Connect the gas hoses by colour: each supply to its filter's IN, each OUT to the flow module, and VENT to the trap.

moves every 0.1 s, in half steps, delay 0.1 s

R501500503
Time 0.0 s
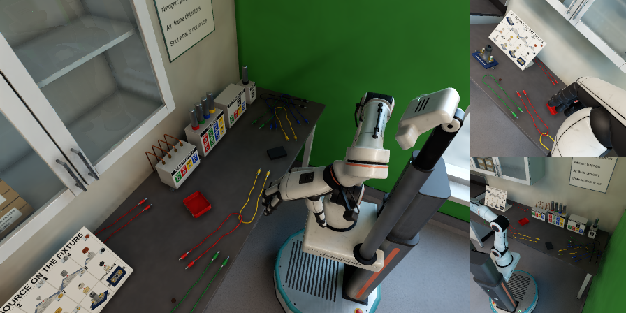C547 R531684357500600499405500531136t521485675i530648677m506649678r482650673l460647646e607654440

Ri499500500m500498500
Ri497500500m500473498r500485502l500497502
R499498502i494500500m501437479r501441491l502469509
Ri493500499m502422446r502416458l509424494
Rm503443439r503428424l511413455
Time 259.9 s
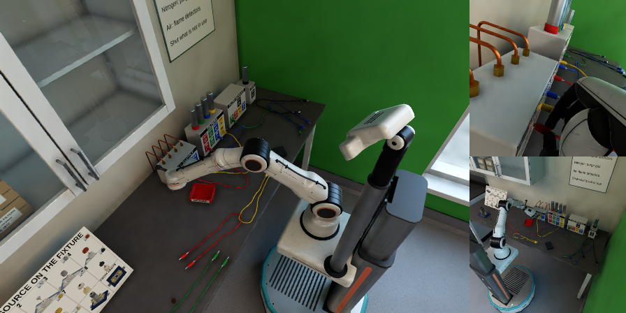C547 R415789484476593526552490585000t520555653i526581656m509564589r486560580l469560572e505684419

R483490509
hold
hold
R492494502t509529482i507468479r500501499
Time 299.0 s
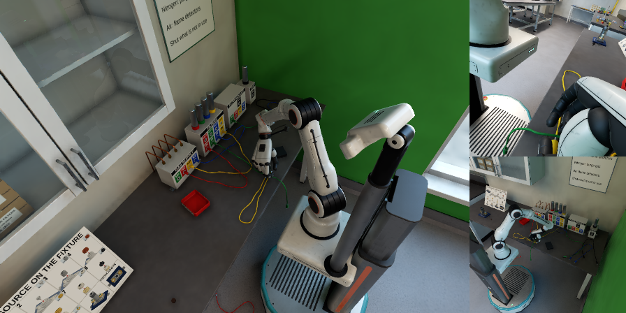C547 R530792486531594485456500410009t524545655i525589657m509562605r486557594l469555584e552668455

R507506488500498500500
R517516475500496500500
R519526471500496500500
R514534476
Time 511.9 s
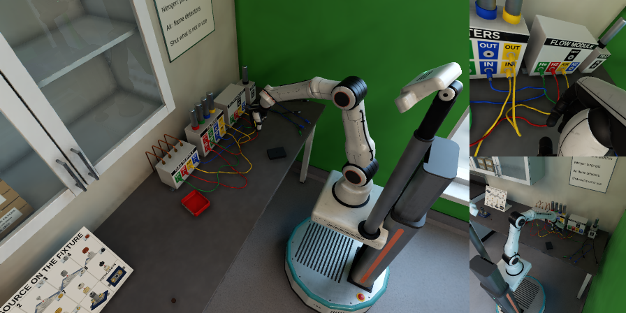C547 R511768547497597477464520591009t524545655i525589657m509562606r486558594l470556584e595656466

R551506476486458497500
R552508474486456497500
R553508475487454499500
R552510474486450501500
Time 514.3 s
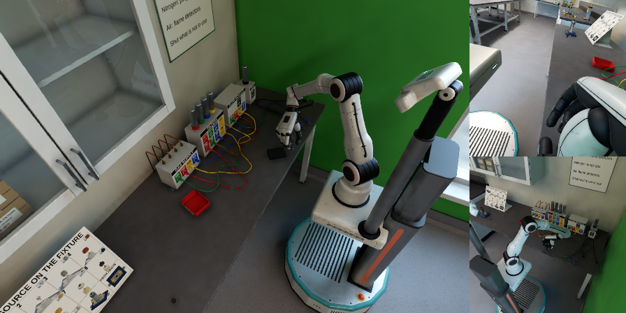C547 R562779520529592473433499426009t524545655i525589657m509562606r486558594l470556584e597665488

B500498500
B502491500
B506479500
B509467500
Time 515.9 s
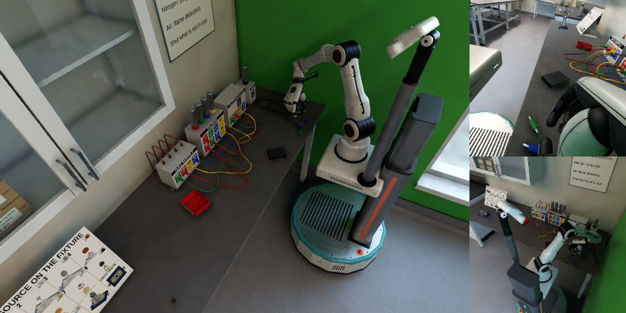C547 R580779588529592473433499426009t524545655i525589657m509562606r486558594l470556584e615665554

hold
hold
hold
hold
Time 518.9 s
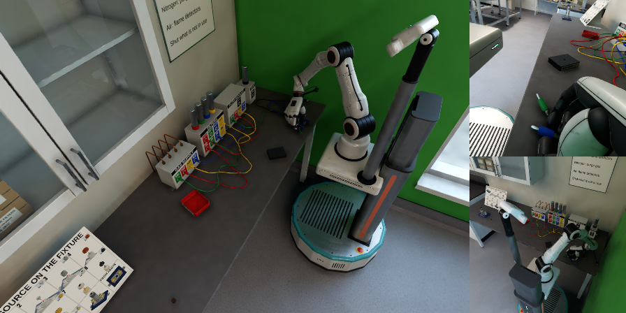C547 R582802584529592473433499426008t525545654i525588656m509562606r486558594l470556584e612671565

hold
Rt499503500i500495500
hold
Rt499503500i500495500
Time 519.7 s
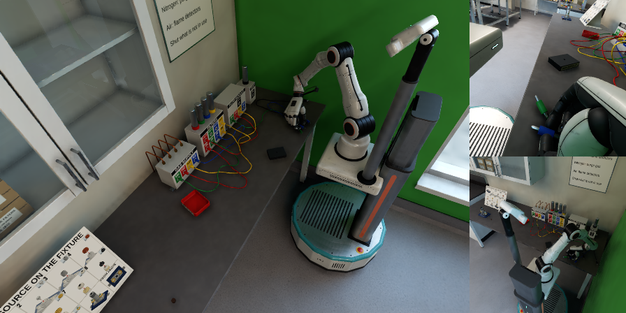C547 R582802584529592473433499426000t525551653i526580655m509561603r486558592l470556583e612671565

Rt505532481m500500495r500500496l501501496
Rm500500495r499500496l501501496
Rr499500496
Rt505532481i507470480m500500496r500501496l500501497
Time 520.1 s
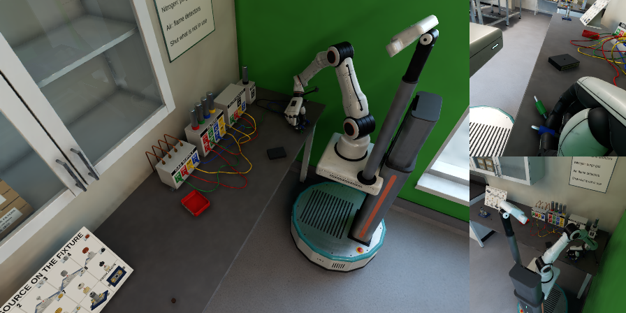C547 R582802584529592473433499426000t525552653i526580655m509561597r486557587l470557578e612671565

Rm500500496r500501496l500501497
hold
R500500500t505532480i507469479m500501496r500501496l500501497
R500482500
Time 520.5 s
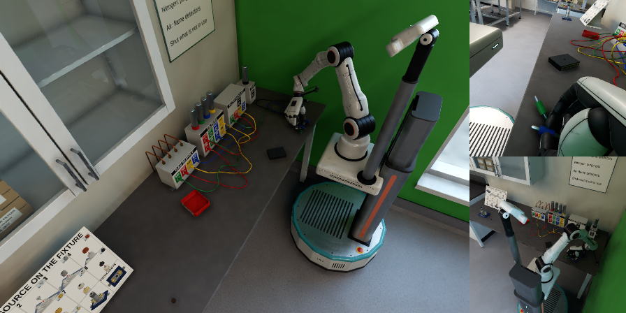C547 R582802584529592473433499426000t524553654i526580656m509561593r486558583l470558575e612671565

R500456500
R492436493503512499500t505530482i507471481m500502498r499502498l500501498
R478428485505526496500t504527485i506474484m500502498r499502498
R465440480506540494500t504524487i505476486m500502498l500501499
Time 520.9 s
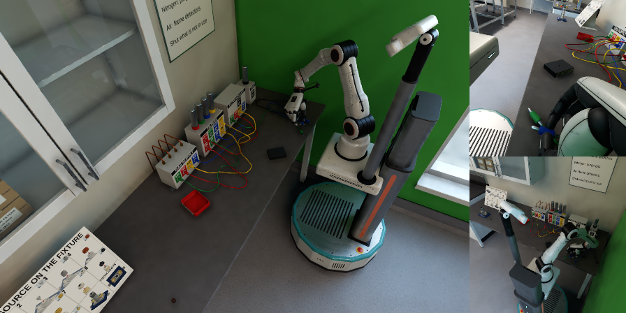C547 R579790583527592473426502432000t524552654i526580656m509564589r486560580l469559572e616664557

R454460476506550494500t504526485i506475484r500501499
R453476478506554494500t504529482i506472481
R453482482506558497500t505533480i507469478
R454486488506558497500
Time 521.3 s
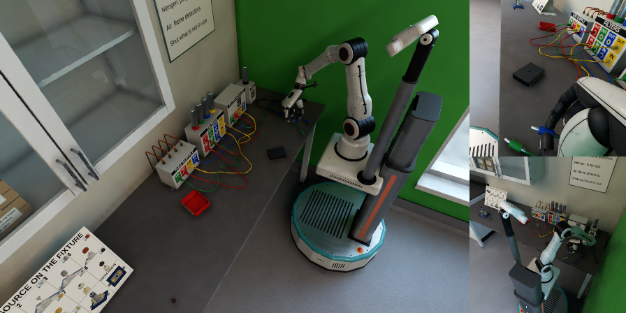C547 R569784578520592467406508467000t524552654i526580656m509564588r486561579l469560572e621657545

R456488493506558497500
R455488498506556497500
R458490501508556498500
R460492505508558498500
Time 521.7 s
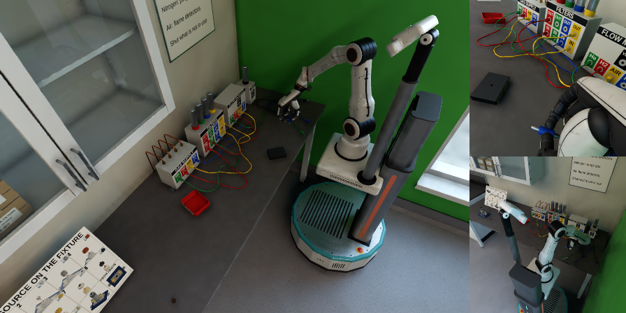C547 R558782578509593465401513509000t524553654i526580656m509564588r486561579l469560572e625653534

R458494509505558498500
R459496511505558498500
R462496515506558497500
R465496517504554498500
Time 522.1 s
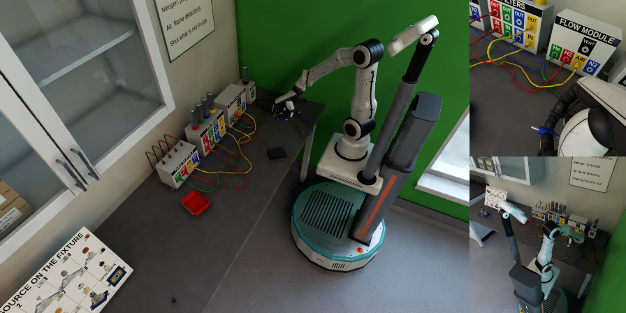C547 R548781580496594466415515551000t524553654i526580656m509564588r486561579l469560572e628651525

R469498519503548499500
R470500520503544499500
R477500517504538498500
R481500517503532499500
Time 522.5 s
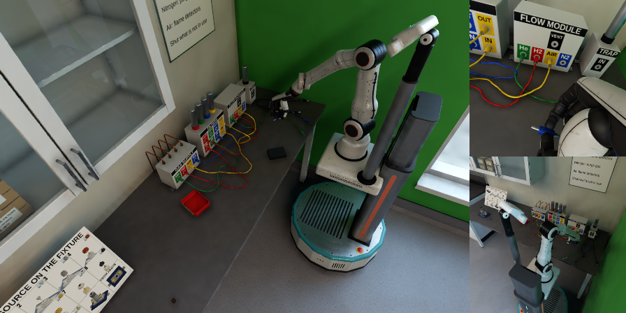C547 R542780584487594468434516574000t524553654i526580656m509564588r486561579l469560572e628651523

R482500515503528499500
R483500513503526499500
R485500514503526499500
R487500515500524500500
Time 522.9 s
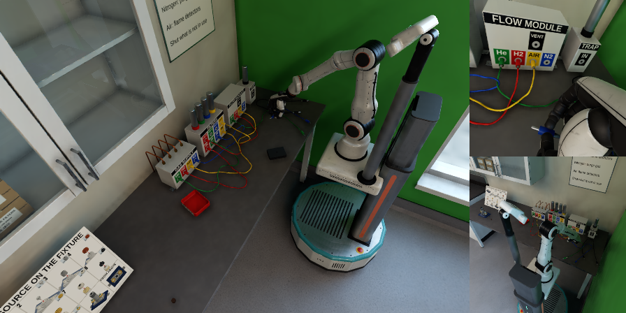C547 R538781588481594474454515587000t524553654i526580656m509564588r486561579l469560572e627651522

R485500514500522500500
R487500515500524500500
R488500514502524501500
R488500516502526501500
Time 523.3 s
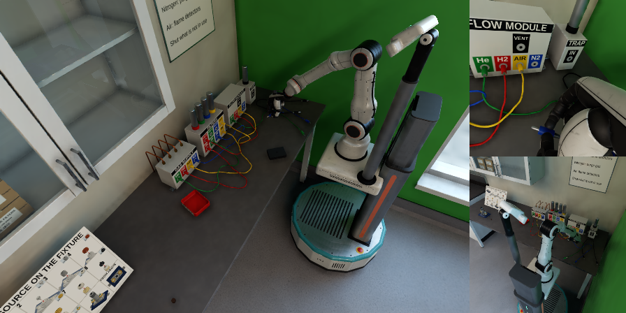C547 R534781591476594476468516593000t524553654i526580656m509564588r486561579l469560572e625651523

R485500519500528500500
R484500521500530500500
R484500523500532500500
R477500533499542502500
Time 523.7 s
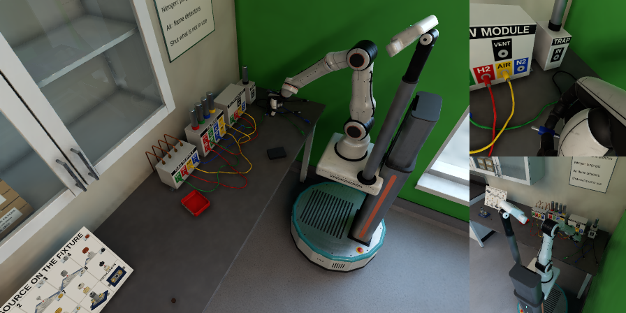C547 R530781596471594482491516598000t524553654i526580656m509564588r486561579l469560572e620652526

R472502541498550503500
R469504547497556505500
R463506553497558505500
R450516559497554505500
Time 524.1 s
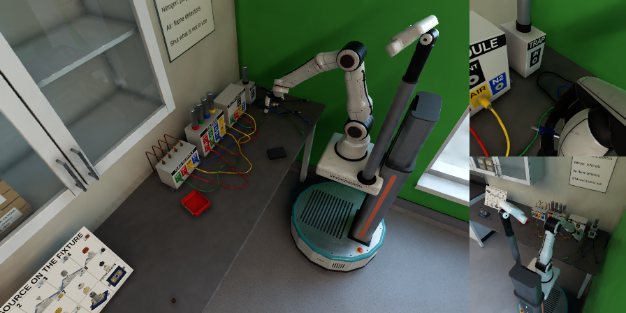C547 R523782605463593491525519595000t524553654i526580656m509564588r486561579l469560572e612655530

R439528562500544504500
R428538558501526503500
R425540552501510503500
R436532540
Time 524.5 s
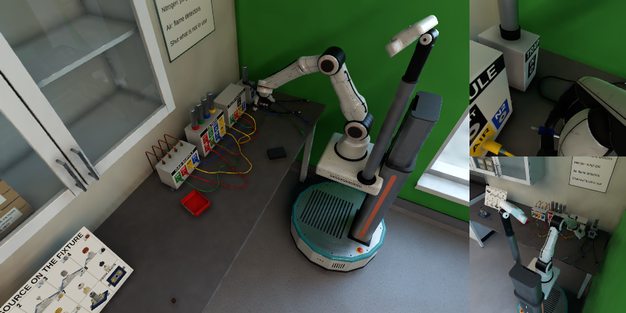C547 R507790620460592500549521584000t524553654i526580656m509564588r486561579l469560572e592667542

R454516529502500501500
R476504514
hold
hold
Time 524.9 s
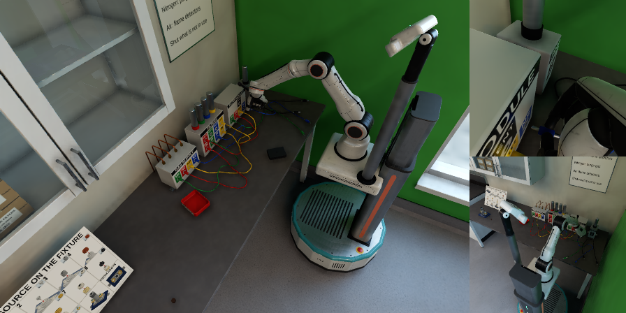C547 R500793623460592501549521584000t524553654i526580656m509564588r486561579l469560572e586673545

Rt505529482i506471481
Rt504526485i505475484m500501497r499502497l500501498
Rt504522488i505478487m500501496r499501497
R500498500501504503500t503518491i503482490m500501497r499502497
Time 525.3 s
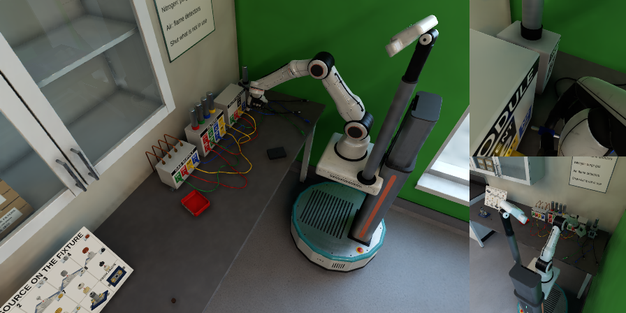C547 R500792623460592501549521585000t524552654i526580656m509565586r485562577l468561570e587672545

R496498500502508504500t503515493i503484492m500500501r500501500l501500500
R493498501502508504500
R492498502t503516491m500499503r500500502l501499502
R493498505
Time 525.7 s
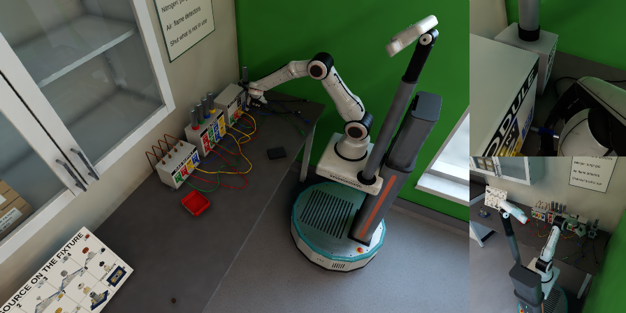C547 R498792624458591504553521582000t524552655i526580657m509565587r486562578l468561570e585673545

R493498505
R493498505
R493498505
R493498505
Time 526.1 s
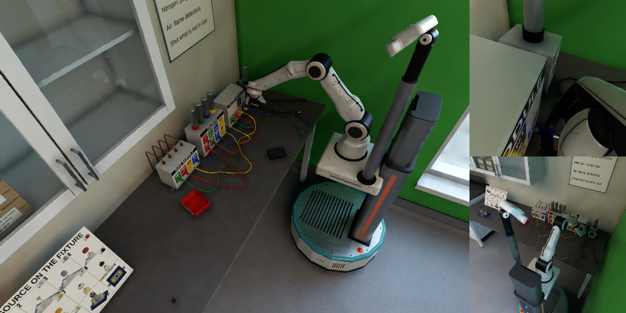C547 R497792625458591504553521582000t524552654i526580657m509564588r486562579l468560571e584674546

R493498505t503519490i504481488m500500501r500499500
R490498506t504523488i505478486
R487498506t505526486i505475484
Rt507529484i506473482l501500501
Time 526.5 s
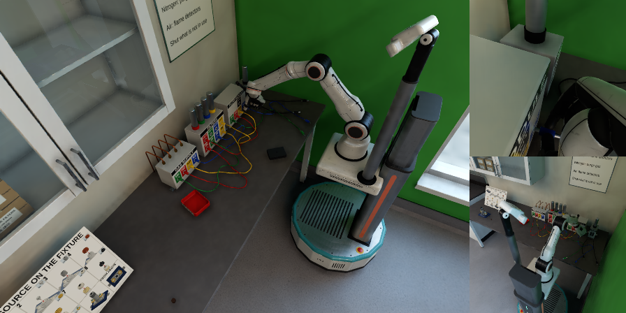C547 R495792626458591504553521582000t523552654i526580656m509564589r486561579l468560571e583676546

Rt507532481i507470479
Rt508533479i507469478
hold
Rt506527484i506474483
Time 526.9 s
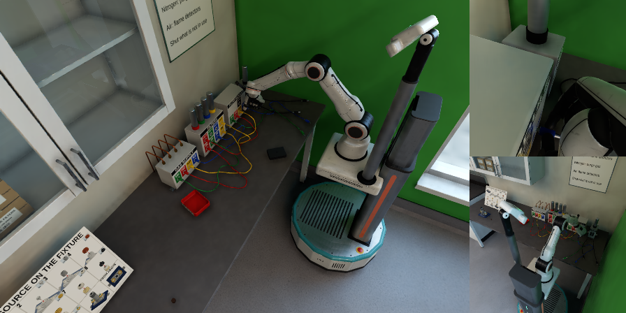C547 R495792626458591504553521582000t523552654i526580656m509565589r486561579l469560572e583676546

R497502501499494497500t502511495i502489495
R499506502497490494500t500499500i500500501
R500506500i500501500
R501504498t500498500i500502500
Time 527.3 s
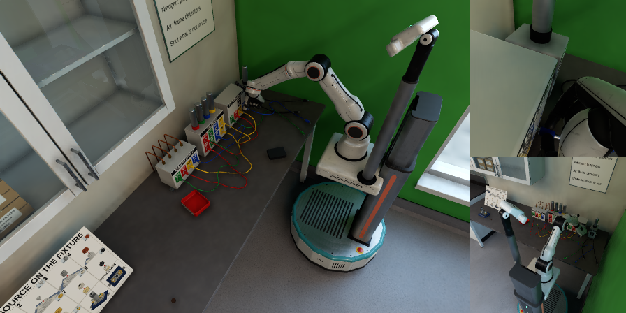C547 R495793626460592502550521584001t523551654i526580657m509565589r486561579l469560572e583676547

R508506493498498499500t500498500
R516506488t500496500i499505500m500499502r500499501l500499501
R524506486t501495500i499505499m500499507r500498506l501497504
R525504484i499505499m500497511r500498505l502496506
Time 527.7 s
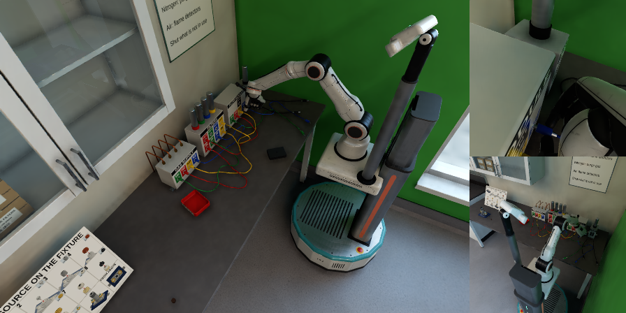C547 R498794624460592500549521585007t523547654i525586656m509564591r486560581l468558573e584675546

R518500489i500502500m500498511r500498509l501499506
Rt501501501i500500501m500499508r500500506l501499504
Rm500500503r500500505
Ri500499500m500500503r500500503l500500502
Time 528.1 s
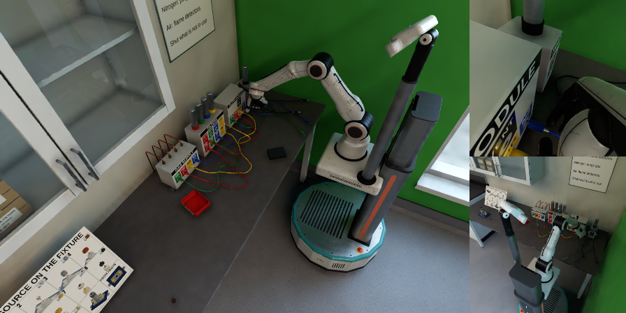C547 R500795623460592500549521585008t524545655i525588657m509561602r486558589l469556580e586673545

Rt500502500i500498500m500500503r500498504l501499505
R503498499t500505500i501495500
Rr500499502
R497494501i501494500
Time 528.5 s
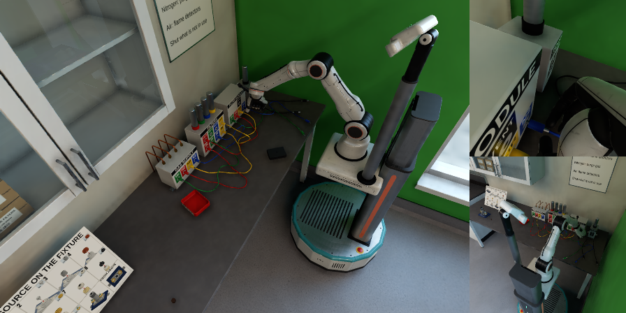C547 R500795623460592500549521585002t524549655i526584657m509561605r486557594l470555584e586673545

R489492503t500503500i500494500
R484494505t500503500i500495500
R481498505t500499499i500500499
R478496506t502509495i502489494m500501498r500500498l500501499
